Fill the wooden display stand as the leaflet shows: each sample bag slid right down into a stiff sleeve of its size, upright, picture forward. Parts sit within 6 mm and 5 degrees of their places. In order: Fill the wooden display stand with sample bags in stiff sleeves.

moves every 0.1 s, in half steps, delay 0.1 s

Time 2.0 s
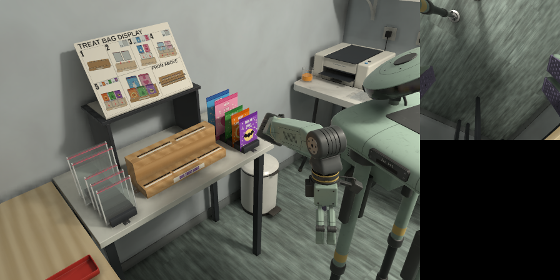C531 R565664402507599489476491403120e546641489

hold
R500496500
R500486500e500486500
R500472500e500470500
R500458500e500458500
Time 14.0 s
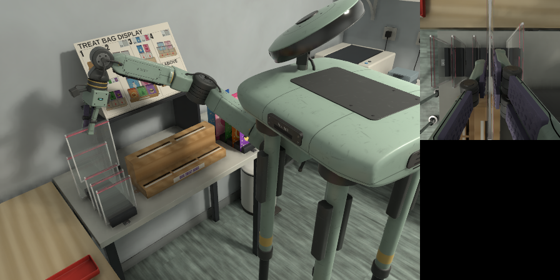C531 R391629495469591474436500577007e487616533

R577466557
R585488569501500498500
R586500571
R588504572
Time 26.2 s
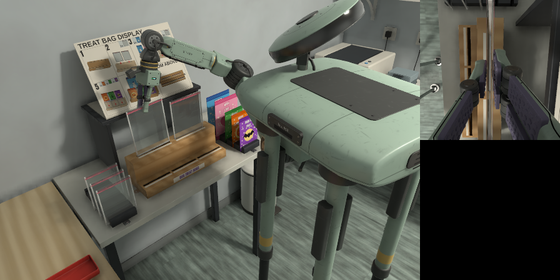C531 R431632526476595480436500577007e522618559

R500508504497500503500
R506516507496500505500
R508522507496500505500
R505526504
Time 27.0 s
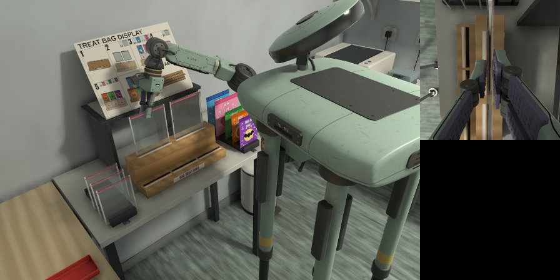C531 R432639528474594478436500577007e525623563

hold
hold
R500500500500500500510
R500500500500500500509
hold
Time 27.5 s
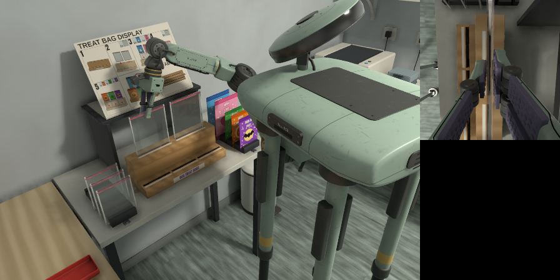C531 R432639528474594478436500577008e525623562

hold
R502500501500500500514
R508494507497500501500
R518484515497500503500
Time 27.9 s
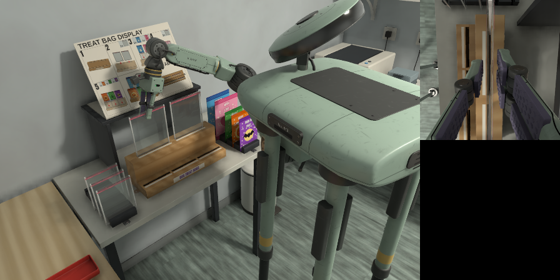C531 R432639528474594478436500577017e525623563

R536470529495500507500
R551460541492500510500
R564452552489500513500
R570452558489500513500
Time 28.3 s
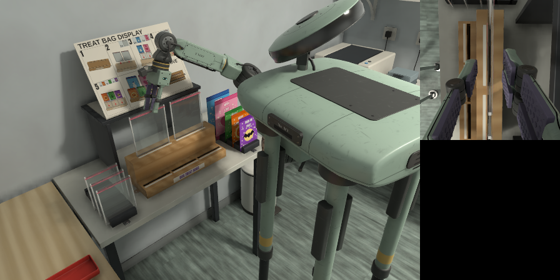C531 R441632535468591473436500577031e537625566

R576462565489500513500
R578476566489500513500
R581490569489500513500e591530509
R583500570489500513500e590532504
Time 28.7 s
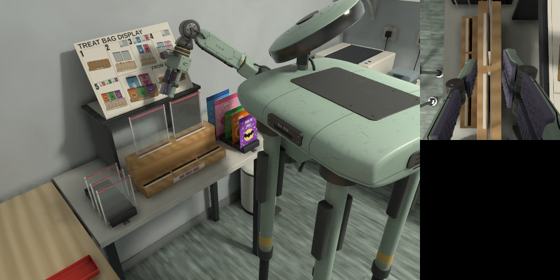C531 R457624549459584466436500577031e555631569

R582504567489500513500
R583506570489500513500
R582506572489500511500e572526491
R579506568489500511500e567516487
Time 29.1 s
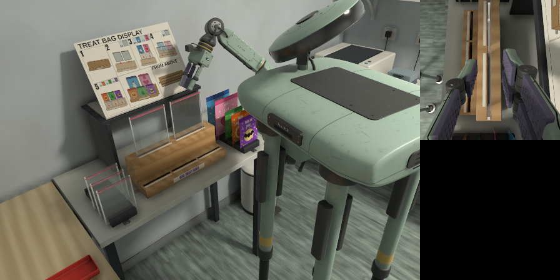C531 R475625564450577459436499577031e571640569

R579508568489498511500e561516485
R578512570489498511500e552514486
R576522569492500510500e551512483
R575536569493500508500e550512480
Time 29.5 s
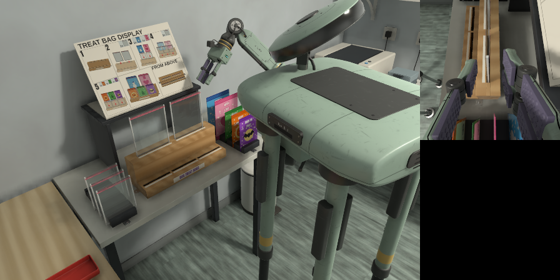C531 R492627579444568453436500577031e584643565

R568550568495500507500e540508485
R559558565497500503500e531510486
R551564558e521514491
R543564550e519506490
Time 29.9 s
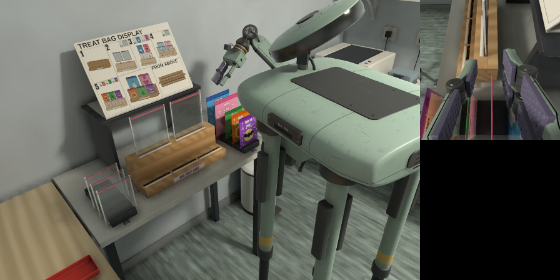C531 R506638594441564451436500577031e591646563

R528552534e513502494
R514534518e508504497
R505518508
hold
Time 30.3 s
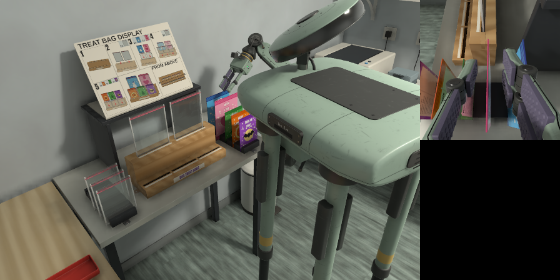C531 R512648600441564451436500577031e593647562

hold
R499498497
R499500497
R500506500
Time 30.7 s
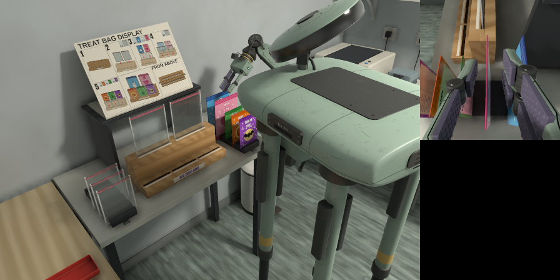C531 R512648600441564451436500577031e593647562

R500516500
R500528500
R500536500
R500530500
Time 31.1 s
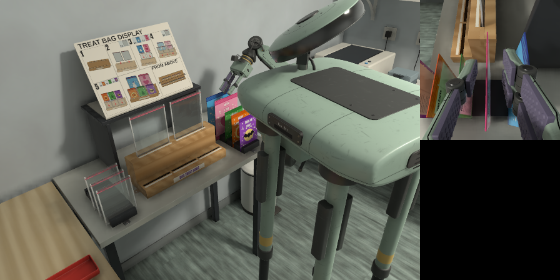C531 R512653600441564451436500577031e594651561

R500520500500502500470
R500512500
hold
R500502500
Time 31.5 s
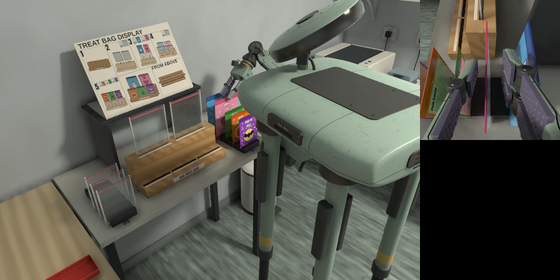C531 R512657600441564451437500577023e595653561

hold
hold
hold
hold
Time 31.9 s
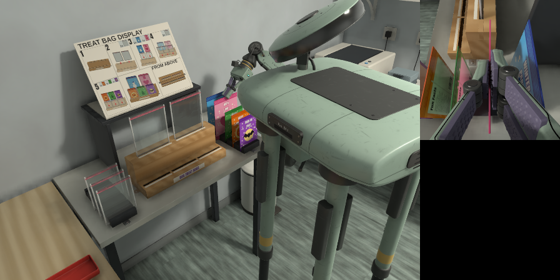C531 R512657600441564451437500577002e595653561

hold
R500486500
R500468500
R499438497502500501500
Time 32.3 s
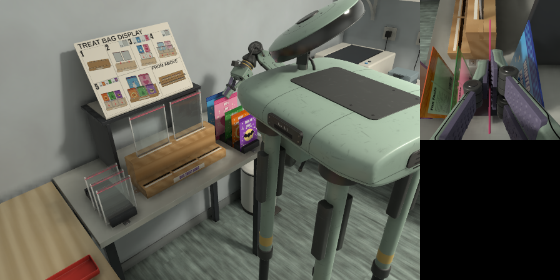C531 R512655600441564451437500577001e594651561

R500412496
R504398491
R503392486e482432497
R501390481e481430495
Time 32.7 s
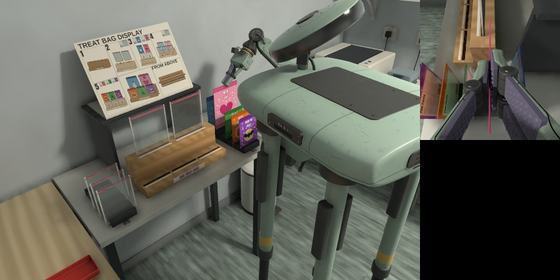C531 R512636599441565452437499577001e590638562

R498392476e476436495
R486400463e479444494
R473410447e487450489
R462422432e494458487
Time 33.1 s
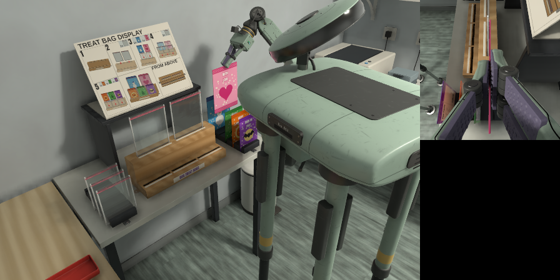C531 R510613592441565452437499577001e586625560

R455432427e494464487
R447432431e483460489
R440428437e469454491
R438424443e458450493
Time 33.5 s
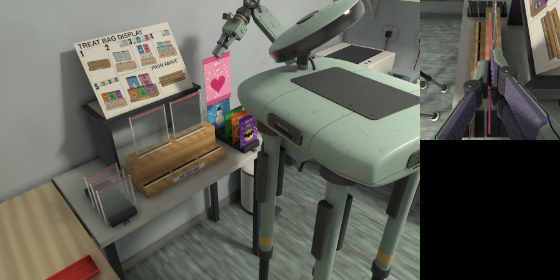C531 R500598577441565452437500577001e582616557

R439426447e452450491
R431432450
R422438451497500503500e431470502
R419462461496500505500e438490511
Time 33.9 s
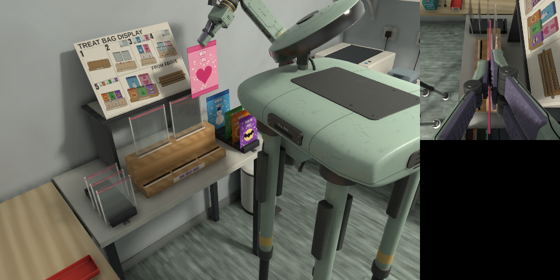C531 R486582565441565452436500577001e569606556

R419488472495500507500e447508516
R444510485e465524519
R470520495e485526518
R492514499
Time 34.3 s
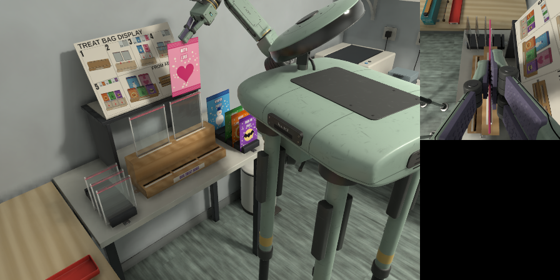C531 R471580560439562450436500577001e561609559

hold
hold
hold
R499502502
R499504502
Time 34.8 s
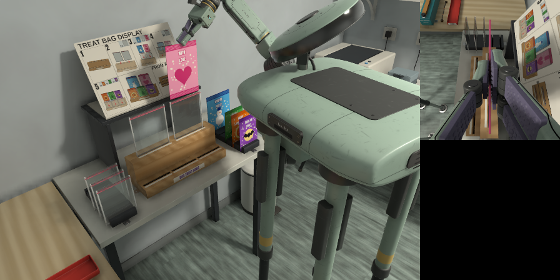C531 R471581560439562450436500577001e562610560

R500506500
R502506501
R503506503
R503506503
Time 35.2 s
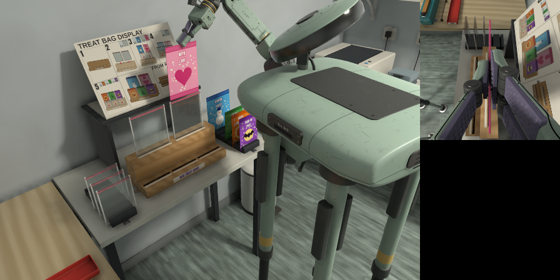C531 R471583560439562450436500577001e562611560

R498508499501500498500
R493512495503500497500
R493510495
hold
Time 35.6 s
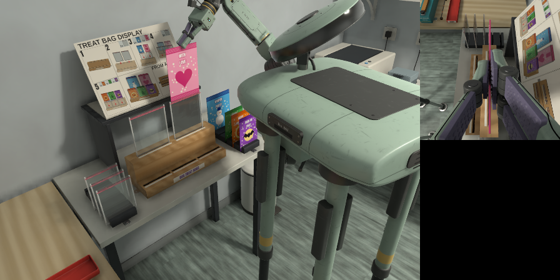C531 R470585559440563451436499577001e562611560

hold
hold
R499510497
R499526497501500498500
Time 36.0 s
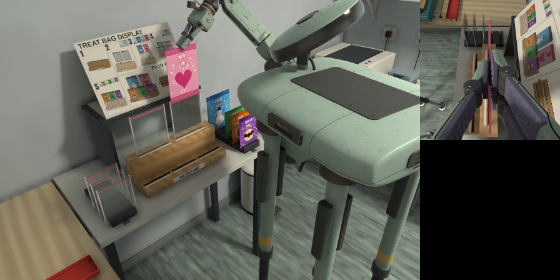C531 R470585559440563451436499577001e563612561

R499552497
R497572497
R498586499
R499592502
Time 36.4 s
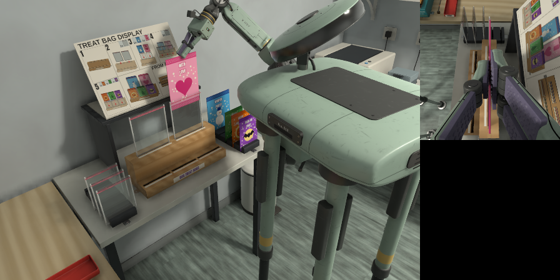C531 R469598559440564451436499577001e569621564

R502590501
R500592500501500498500e533552508
R500586500e530548505
R500582500e526546504
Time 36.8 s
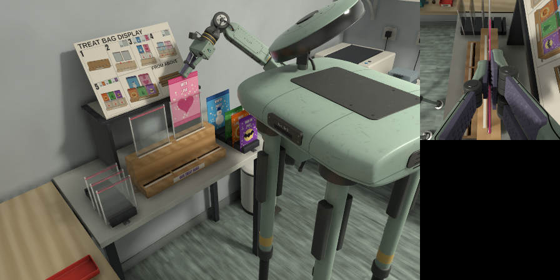C531 R469617559441564451437500577001e576633566

R502562501
R502538501
R502516501
R500504500
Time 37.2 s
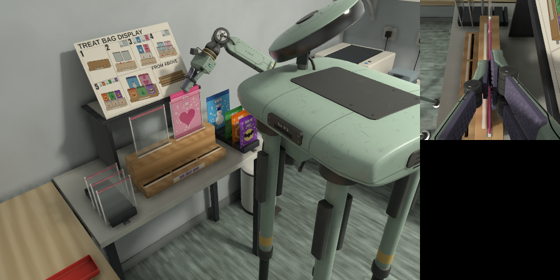C531 R470629559441564451436500577001e579639567

hold
hold
R500500500500500500510
hold
hold
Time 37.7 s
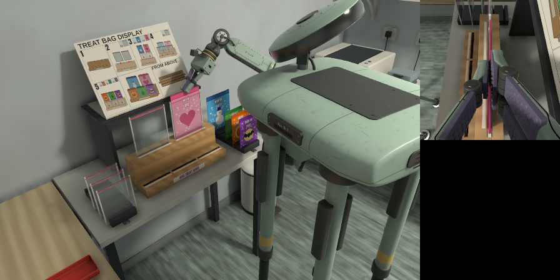C531 R470629559441564452436500577005e579639567

hold
hold
hold
R505496504500500500514
R515490512
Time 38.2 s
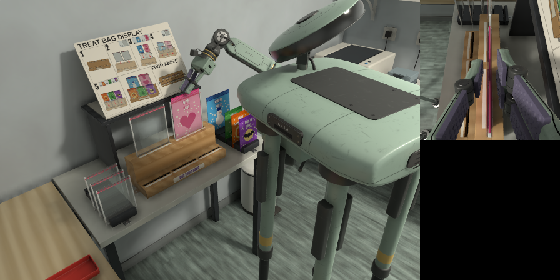C531 R470629559441564452436500577016e579639567

R531482527
R552474543
R569474556
R576484565
